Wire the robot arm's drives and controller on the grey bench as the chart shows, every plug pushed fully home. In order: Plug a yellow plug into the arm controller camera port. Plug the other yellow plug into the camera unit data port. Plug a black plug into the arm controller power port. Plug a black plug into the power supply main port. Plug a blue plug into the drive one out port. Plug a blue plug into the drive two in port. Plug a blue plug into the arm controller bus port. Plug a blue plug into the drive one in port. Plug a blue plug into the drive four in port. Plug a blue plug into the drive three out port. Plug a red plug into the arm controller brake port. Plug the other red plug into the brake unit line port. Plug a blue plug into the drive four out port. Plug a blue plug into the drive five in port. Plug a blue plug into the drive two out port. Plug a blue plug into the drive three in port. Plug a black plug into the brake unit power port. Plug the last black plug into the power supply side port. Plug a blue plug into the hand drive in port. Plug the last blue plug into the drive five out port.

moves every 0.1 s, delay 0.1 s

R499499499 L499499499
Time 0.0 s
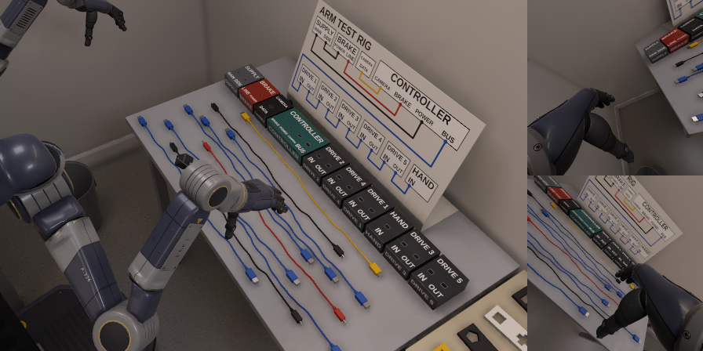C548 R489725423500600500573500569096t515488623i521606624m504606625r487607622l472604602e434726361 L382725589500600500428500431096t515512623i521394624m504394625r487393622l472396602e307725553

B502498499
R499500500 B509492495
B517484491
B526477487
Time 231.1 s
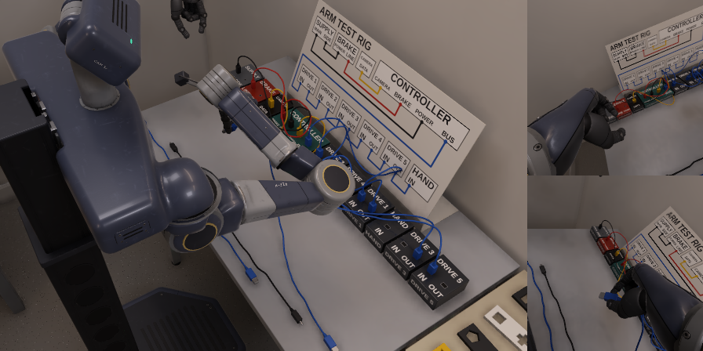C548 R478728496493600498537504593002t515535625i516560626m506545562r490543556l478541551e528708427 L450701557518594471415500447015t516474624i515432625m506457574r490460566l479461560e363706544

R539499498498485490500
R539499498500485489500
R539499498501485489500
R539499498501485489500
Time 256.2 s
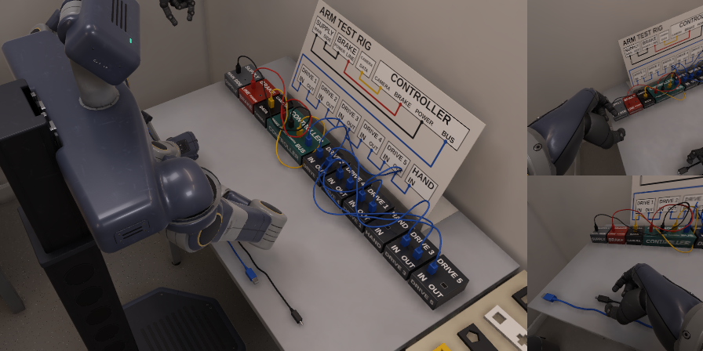C548 R435768518464574556585502553015t515525624i515568625m507543574r490541566l478539560e495746433 L441701572518594471415500447015t515474624i516432625m506456574r490460566l479461559e359703542

R494509515500498500500t501511498i502489498m500500498r500500499l501500498
R495510514t500503499i500496499m499500500r500500501l500500499
R497510508500499500500t500510497i501490497m500500498r500500498l500500498
R499510503t499500501i499500501m500500501r500500501l500500501
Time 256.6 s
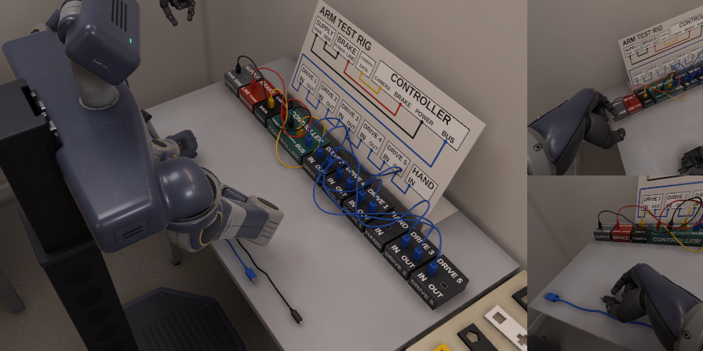C548 R433772523463574555584502554005t516532623i516561624m506543573r490540565l479539559e493745436 L441701572518594471415500447015t515474624i516432625m506456574r490460566l479461559e359703542

R499509499t499499502e500500501
R499505498t499495502i499504502m500500502
R500501499t501506499i501494499m500501500r500500499l500500499
Rt501510497i501491497m500500497r500500497l500500498
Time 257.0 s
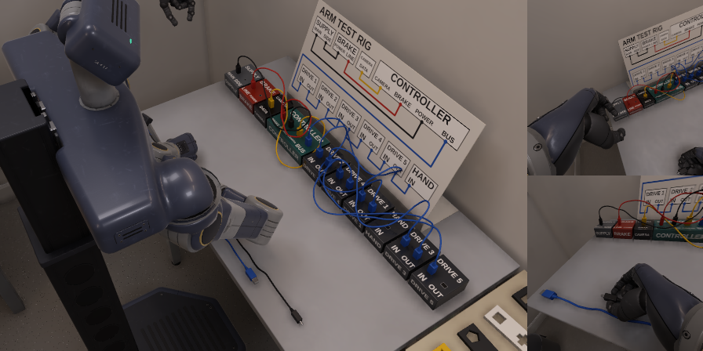C548 R433776524462574555584502555006t515531624i515561625m506543574r490540566l479539560e492745436 L441701571518594471415500447015t515474624i516432625m506456574r490460566l479461559e359704542

Rt500503500i500498500m500500501r500500501l500500501
Rt500506498i501494498m500500501r500500501l500500501
Rt502515495i503485495m500500498r500500498l501501498
Rt503524490i505477489
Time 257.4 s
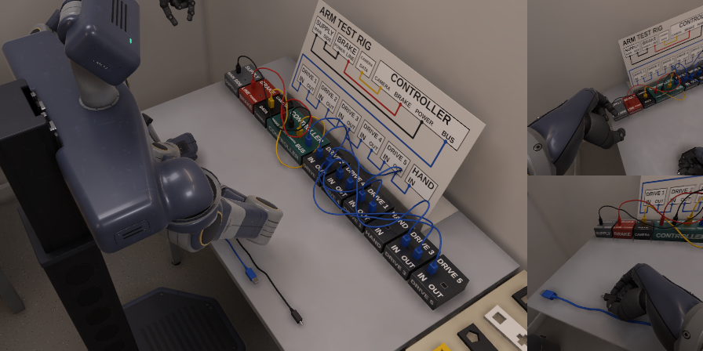C548 R433776524462574555584502555002t515534624i516559625m506544574r490540566l478539559e492745436 L441701572518594471415500447015t515474624i516432625m506456574r490460566l479461559e359704542

Ri504477489m500500497r500500497
Rt503524490i505477489m500500497r500500497l500500498
Rm500500497l500500498
R500498499m500500497r500500497l500500498
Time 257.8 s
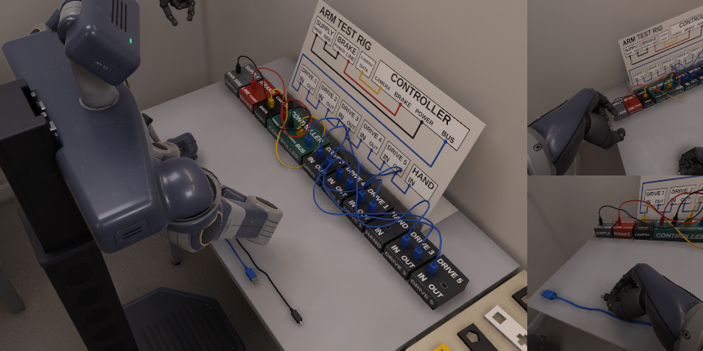C548 R433776524462574555584502555000t515536623i516557624m507544570r490540562l479540556e492745436 L441701572518594471415500447015t515474624i516432625m506456574r490460566l479461559e359704542

R500487500m500500497r500500497l500501498
R502475501500499499500
R506470503497496498500m500500497r500501498l500501498
R509468507495492497500e513479514
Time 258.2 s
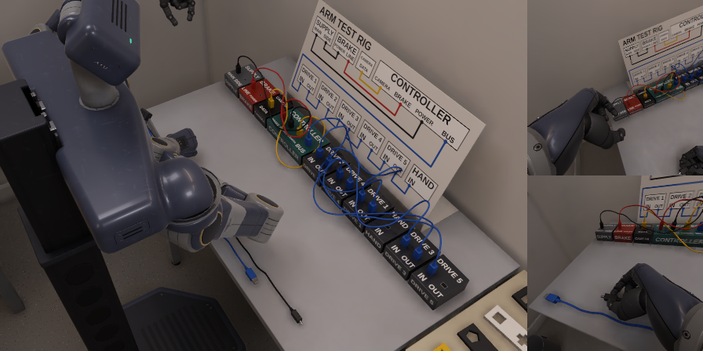C548 R433770525462575555583501555000t515536623i516557624m507544566r490540559l478541553e493744437 L441701572518594471415500447015t515474624i516432625m506456574r490460566l479461559e359704542

R510468509493488495500e517473517
R512469510492486494500m500501498r500501499l500501499e516472516
R511470509492485494500e515472514
R511471509492485494500e513471513
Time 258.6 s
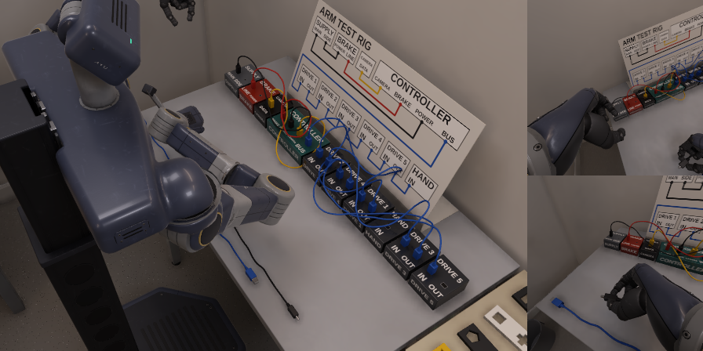C548 R438757529460582540573502568000t515536623i516557624m507544564r490541557l478542552e499734444 L441701572518594471415500447015t515474624i516432625m506456574r490460566l479461559e359704542

R512473510493484494500r499501499e512472511
R513475512494484495500e510474509
R515478513494484495500e508475508
R516481513495483494500
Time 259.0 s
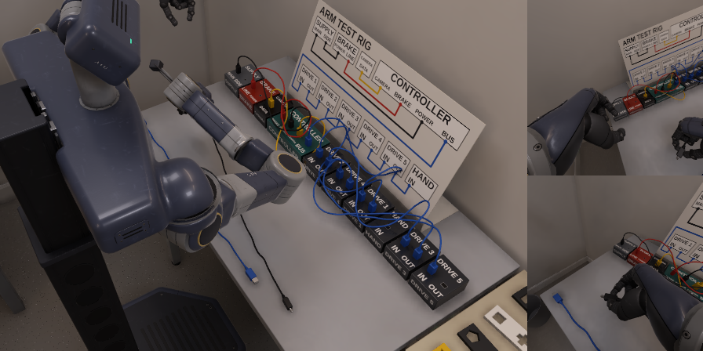C548 R443745533460589521556505583001t515536623i516557624m507545563r490542556l478542551e505721449 L441701572518594471415500447015t515474624i516432625m506456574r490460566l479461559e359704542

R518484514497483493500
R520486516498484493500
R521489517498484493500
R521491518499483493500
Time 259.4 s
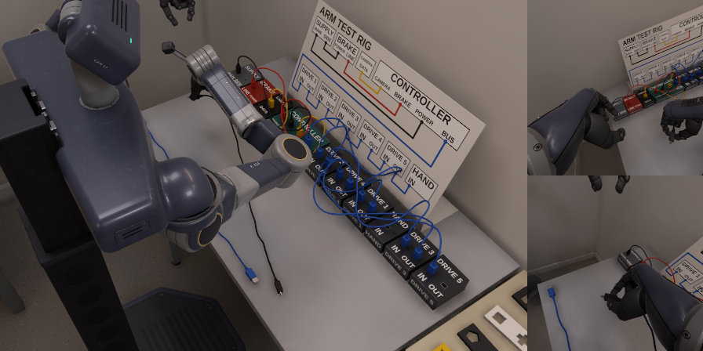C548 R452738540466594506533507594001t515536623i516557624m507545563r490543556l478542551e507712452 L441701572518594471415500447015t515474624i516432625m506456574r490460566l479461559e359704542

R522492518501484492500
R523492517503484491500
R522493517504485490500e497486506
R522493517504486489500
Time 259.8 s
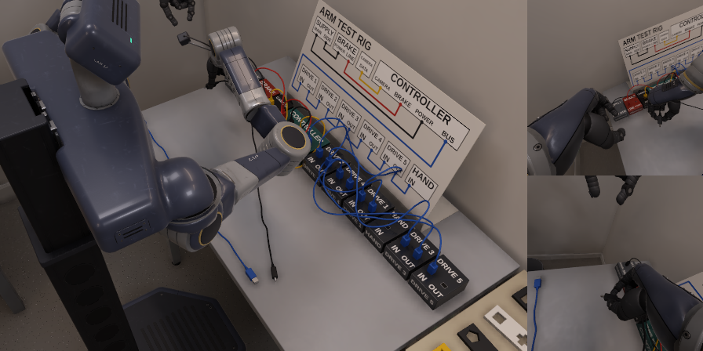C548 R462735548477597498509504600001t515536623i516557624m507545563r490543556l478542551e506706454 L441701572518594471415500447015t515474624i516432625m506456574r490460566l479461559e359704542

R522492517505486489500
R522492516506487488500
R522492516507489487500
R521493516508490487500
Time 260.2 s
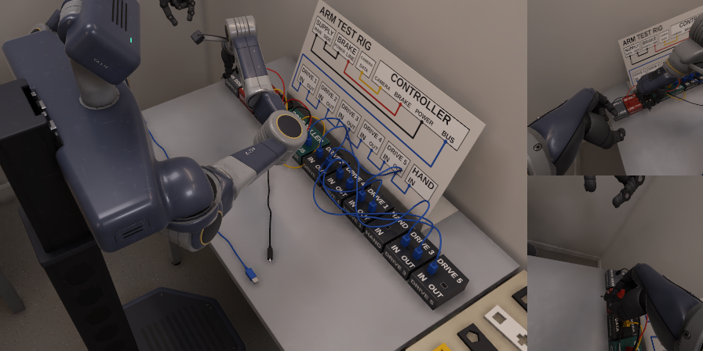C548 R473732556494600502488497599001t515536623i516557624m507545563r490543556l478542551e504701457 L441701572518594471415500447015t515474624i516432625m506456574r490460566l479461559e359703542

R520495515508490487500
R518498513508491486500
R516502511508492485500
R513506509508493485500
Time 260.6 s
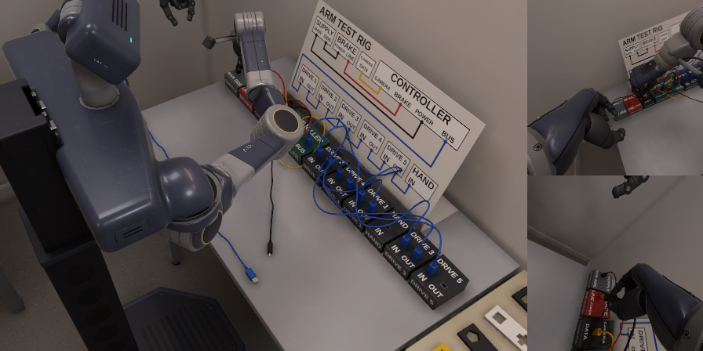C548 R483730564513598514472490595001t515536623i516557624m507545563r490543556l478542551e502699459 L441701572518594471415500447015t515474624i516432625m506456574r490460566l479461559e359703542

R510512506508493485500e504505497
R507516504508494485500
R505521502508495485500
R503525500508495484500
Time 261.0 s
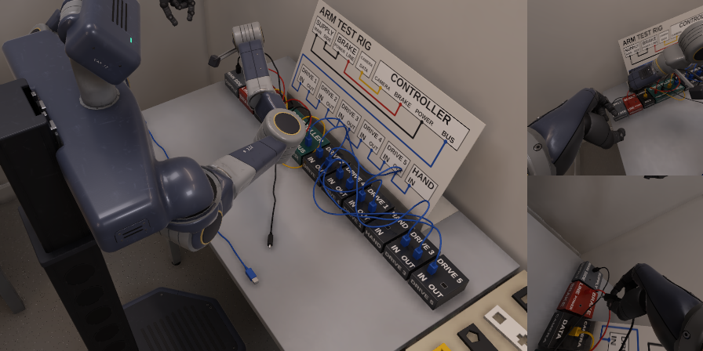C548 R488735569533590527459488590001t515536623i516557624m507545563r490543556l478542551e504701457 L441701572518594471415500447015t515474624i516432625m506456574r490460566l479461559e359703542

R501527499507496484500
R500529499507497484500
R500530499506497485500
R500531499505497487500
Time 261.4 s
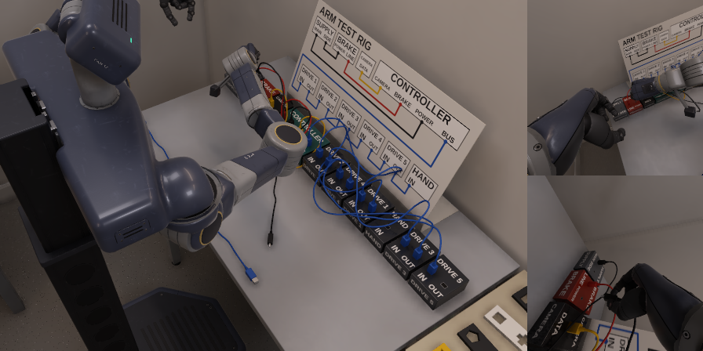C548 R490747570552576539451489586001t515536623i516557624m507545563r490543556l478542551e505709454 L441701572518594471415500447015t515474624i516432625m506456574r490460566l479461559e359703542

R503527501503498492500e493512502
R506521503e494505502
R504511502
R501503499
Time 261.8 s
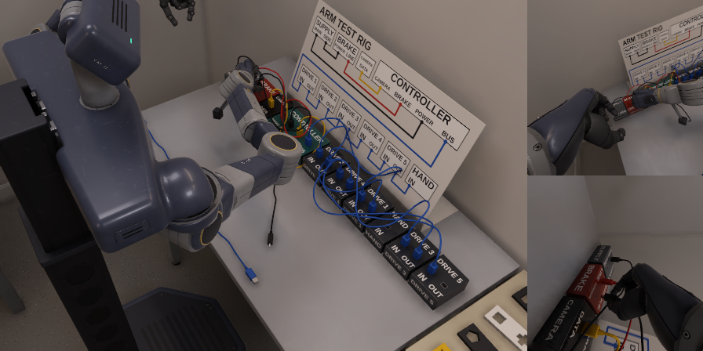C548 R492758571560567544447492584001t515536623i516557624m507545563r490543556l478542551e503714454 L441701572518594471415500447015t515474624i516432625m506456574r490460566l479461559e359704542

hold
hold
hold
hold
R500500499
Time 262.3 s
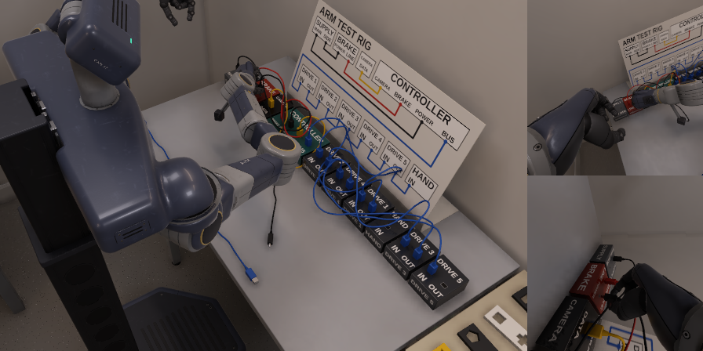C548 R492760571559567544447492584001t515536623i516557624m507545563r490543556l478542551e502714454 L441701572518594471415500447015t515474624i516432625m506456574r490460566l479461559e359704542

R500501499
R499502498
R499502498
R500503498
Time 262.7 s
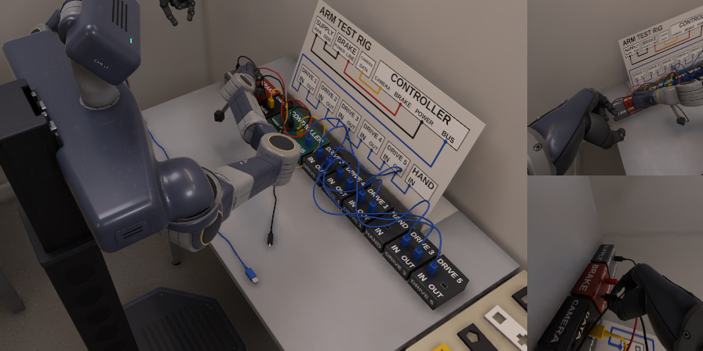C548 R492760571559567544447492584001t515536623i516557624m507545563r490543556l478542551e502715454 L441701572518594471415500447015t515474624i516432625m506456574r490460566l479461559e359704542

R500505498
hold
R501503498
hold
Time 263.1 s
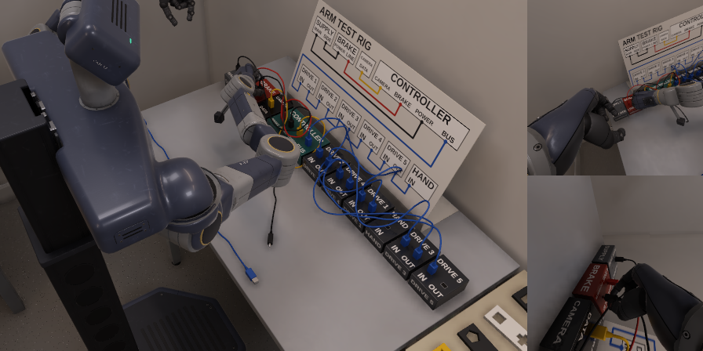C548 R492761571559567544447492584000t514536623i516557624m507545563r490543556l478542551e502715454 L441701571518594471415500447015t515474624i516432625m506456574r490460566l479461559e359704542

hold
hold
R501503498500501500500t506532484i507469483
R501504498501501500500t506534483i507467482
R502506497502500501500t506535482i507467481
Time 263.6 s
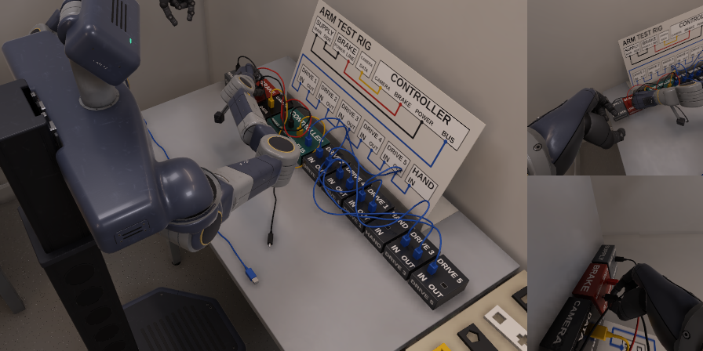C548 R492761571560567544447491584000t514536623i516557624m507545563r490543556l478542551e502716454 L441701572518594471415500447015t515474624i516432625m506456574r490460566l479461559e359704542

R503507496503500503500
R504509496504501503500
R505511495504501503500i507465480
R506514495503501502500
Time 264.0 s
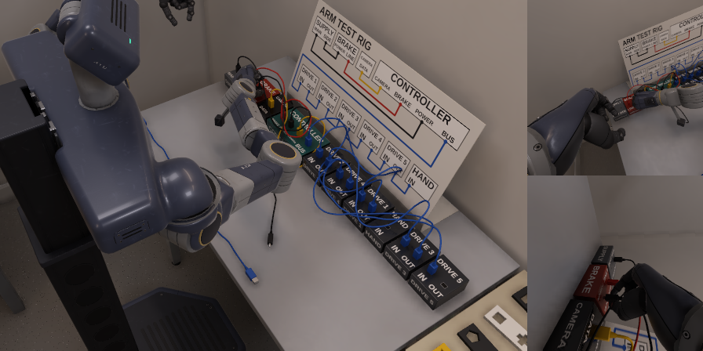C548 R492762571557566548447485583000t511537623i516558625m507545563r490543556l478542551e503719452 L441701571518594471415500447015t515474624i516432625m506456574r490460566l479461559e359704542

R507515495502501502500
hold
hold
hold
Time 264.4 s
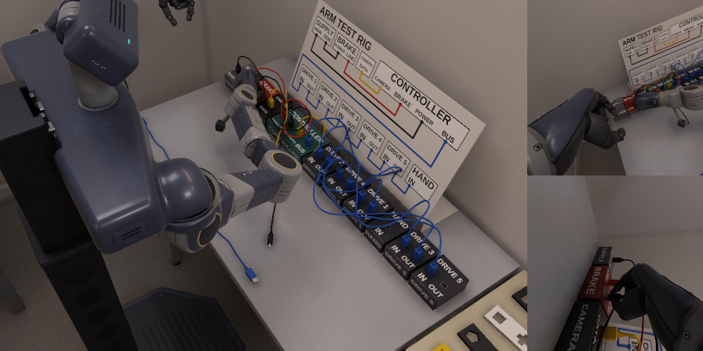C548 R492764570555565552447479582000t507540621i516559625m507545563r490543556l478542551e503723449 L441701571519594471415500447015t515474624i516432625m506456574r490460566l479461559e359704542

R504504500493502496500t512527487i506467482m500500501l501499500
R502499503488502493500t510511496i503482492m500500502r500499502l501498502
R501498502491501495500t508493502i499502499m500500506r500498507l501498506
R502500499496501498500t508487503i498510501m500499506r500499506l501498507
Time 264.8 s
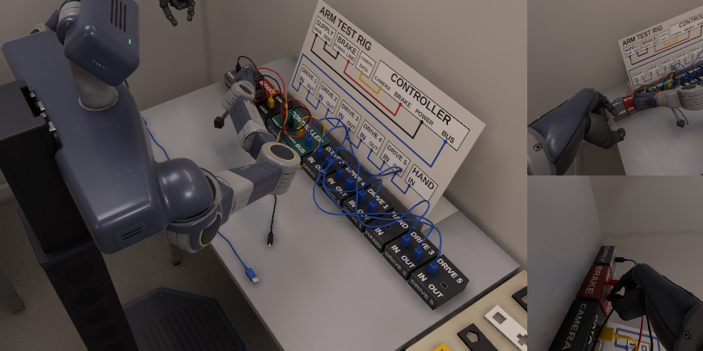C548 R492763571559566546447488584000t508539622i517558625m507545564r490542557l478541552e502718453 L441701571518594471415500447015t515474624i516432625m506456574r490460566l479461559e359704542

Rt507488502i498512501m499500506l500499505
R500498498t503491501i498508501r500500502
R497494499498500498500t500497500i499502500r500500502l500500502
R497492499497500497500i500499500m500500502r500500502e498488506
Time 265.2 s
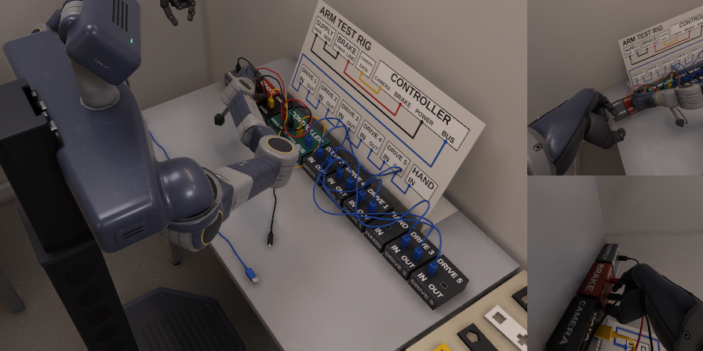C548 R493763571560567543448492585016t516526624i515569626m506545571r490541563l478539558e501716454 L441701572518594471415500447015t515474624i516432625m506456574r490460566l479461559e359703542

R497494498498499498500r500500502
R499497498
Rm500499501r500499501
hold
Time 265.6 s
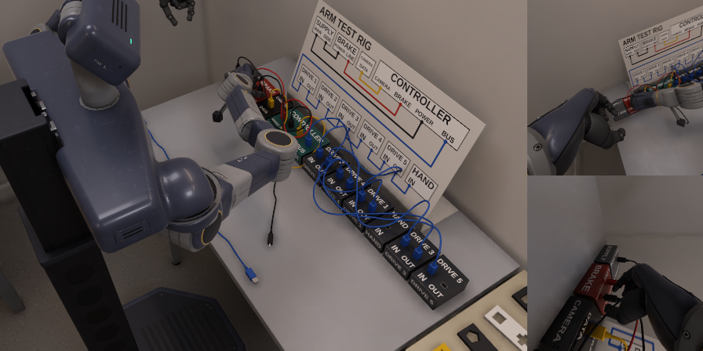C548 R492761571562567542447497585016t515525624i515568626m506544573r490541566l478539560e501713456 L441701572518594471415500447015t515474624i516432625m506456574r490460566l479461559e359704542

R500499499t500503500i500495500m500499501
R500499500t500504500i500494500m500500501
R501499501t499504500i500494500
Rt499504500i500494500
Rt500504500i501494500
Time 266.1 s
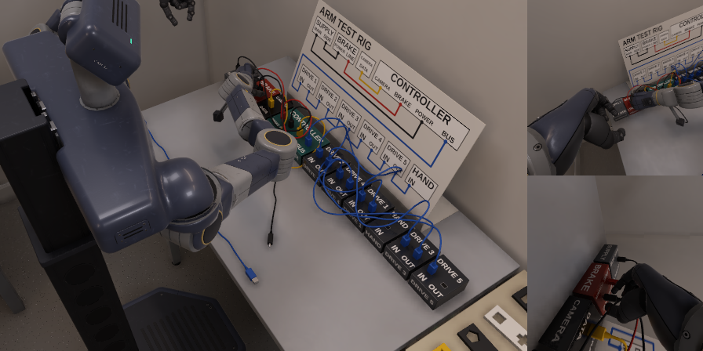C548 R492761571562567542447497585009t515529624i515563626m506544574r490540566l478539560e501713456 L441701572518594471415500447015t515474624i516432625m506456574r490460566l479461559e359704542

Rt500504500i501494500
Rt500504500i501493499
Rt500504499
R500499499t501515496i502483494m500500498r500501498l500500498
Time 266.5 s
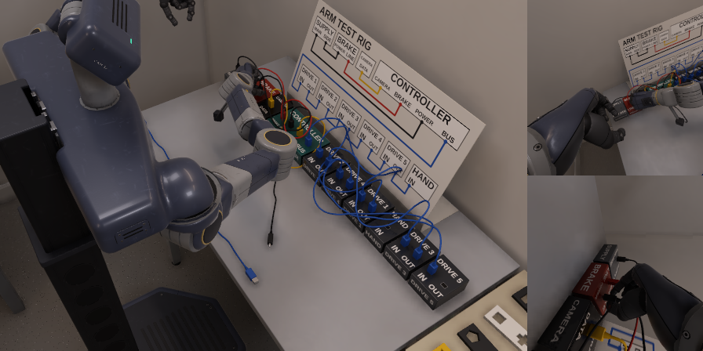C548 R492761572562567542447496585004t515532625i516558626m506544574r490540566l478539560e501713456 L441701572518594471415500447015t515474624i516432625m506456574r490460566l479461559e359704542

Rt503525490i505474488m500500497r500500497l501500497
Rt503528489i506472486m500500497r500500497
Rm500500497r500500497l501501497
Rm500500497r500500497
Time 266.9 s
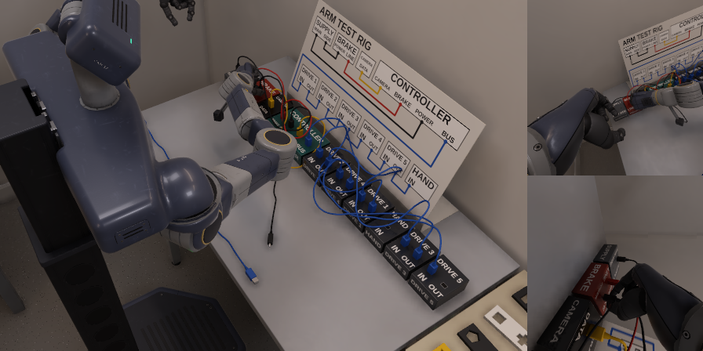C548 R492761572562567542447496585001t515533624i516555626m506544571r490540563l479539557e501713456 L441701572518594471415500447015t515474624i516432625m506456574r490460566l479461559e359704542

Rt504532486i507468483m500500497r500500497l500500498
R500500498501501500500t505537482i508463478m500500497r500501497l500500498
R500500497502501501500t505538481i508462477m500500497l500500498
R501503497503500502500m500500497r500501497l500501498
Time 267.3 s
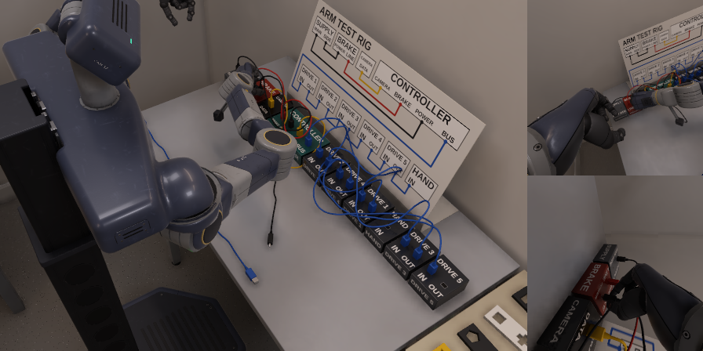C548 R492761572562566542447496585001t515534624i516555626m506544568r490540560l479540554e501713456 L441701572518594471415500447015t515474624i516432625m506456574r490460566l479461559e359704542

R502505496505500503500t505538480m500500497l500501498
R503508495506500504500
R504511495505500504500t506537481i508460476m500501498r500501499l500501498
R505514495504500503500
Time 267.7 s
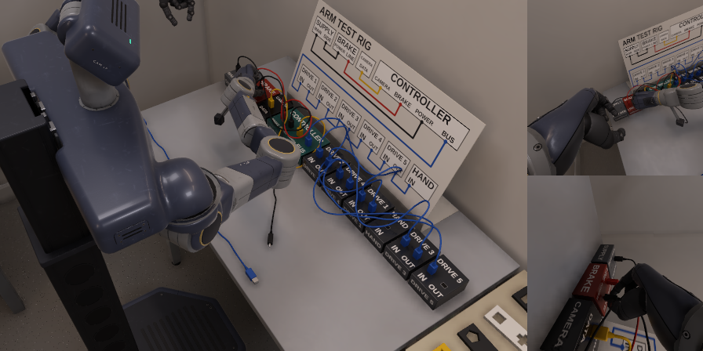C548 R492762571559566547447487584000t513536623i516557626m506544564r490541557l478541552e503717453 L441701571518594471415500447015t515474624i516432625m506456574r490460566l479461559e359704542

R506515495504501503500
R506513496
hold
hold
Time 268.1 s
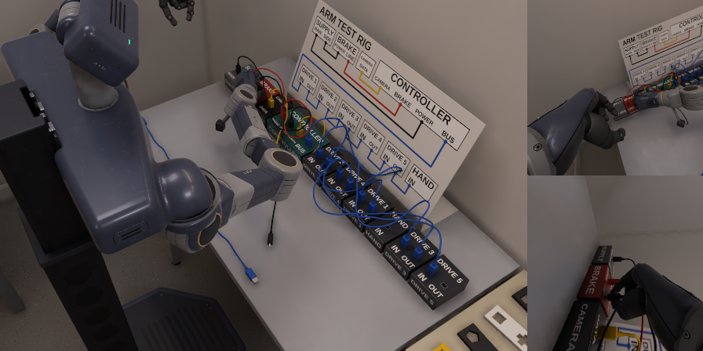C548 R492764570556565552448479583000t508541621i516560627m506545563r490542556l478542551e503722450 L441701571519594471415500447015t515474624i516432625m506456574r490460566l479461559e359704542

hold
R502503501492501496500t508524489i506464483r500501499
R500499503487501492500t503508497i502487496r500501500
R500498503490501494500t499500500i500501500r500499500
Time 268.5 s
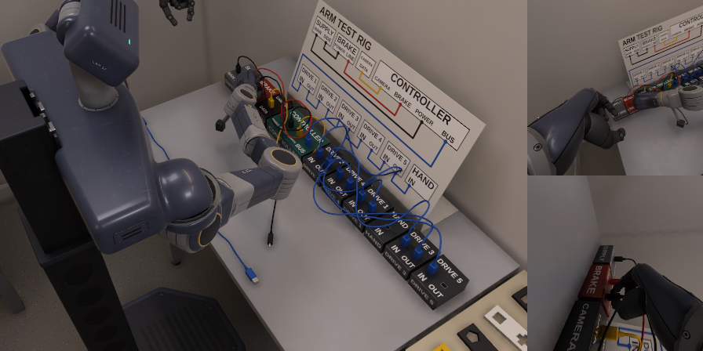C548 R492764571557566549447484583000t508540622i516560627m506545563r490542556l478542551e503720452 L441701571518594471415500447015t515474624i516432625m506456574r490460566l479461559e359704542

Rt499500499i500503500r500499500
Rt499500499i499504500
Rt500498499i499504499
Rt503488501i499509498m500498503r500498503l501498502
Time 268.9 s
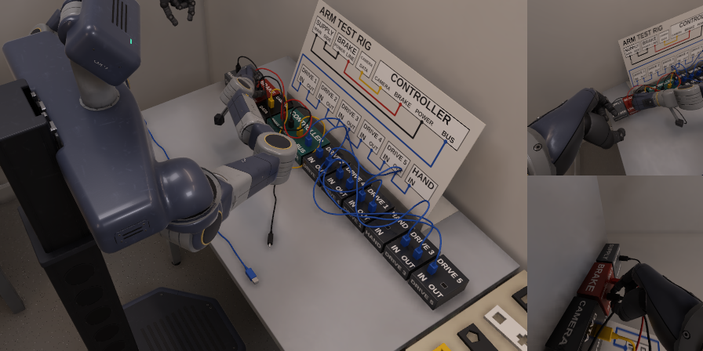C548 R493764571561567543448494585002t508537622i516562627m506545563r490542556l478542550e501715455 L441701572518594471415500447015t515474624i516432625m506456574r490460566l479461559e359704542

Rt506486502i499507499m500499504r500499506l501498505
R498499498t506491502i500503499m500499508r500499505l500499504
R498499498t504499501i500499500l499501504
Rm500500505r500500502l500499504
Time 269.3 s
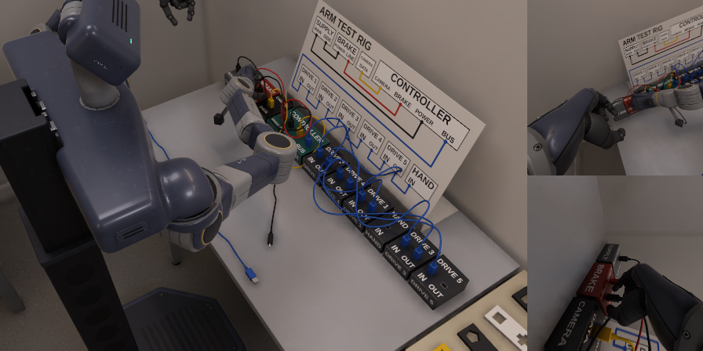C548 R492764571561567543448494585017t513524624i515570626m506543568r490540561l479540555e501715455 L441701572518594471415500447015t515474624i516432625m506456574r490460566l479461559e359704542

Rr500500502l501499504
Rm500500502r500500502
Rm500500502r500500502
R497495496r500500502
